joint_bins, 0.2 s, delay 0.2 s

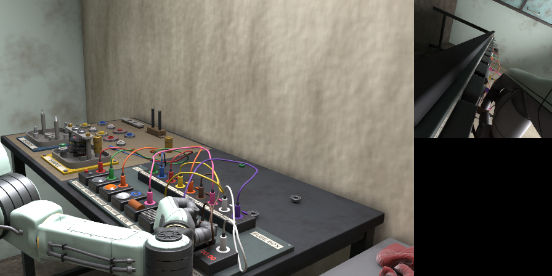R joints 94 28 66 83 -112 -167, 294 -522 63, 92 -32 -23, 35 93 8, 0, tips 19 44 128, 25 67 131, 8 54 76, -13 52 68. Torso joints 624. Base. Camera -471 -829 476, 89 36 -27, 38 -93 2

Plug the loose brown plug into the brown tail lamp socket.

128 129 125 127 127 129 0 128 128 128 128 128 128 128 128 128 128 128 128 128 128 128 128
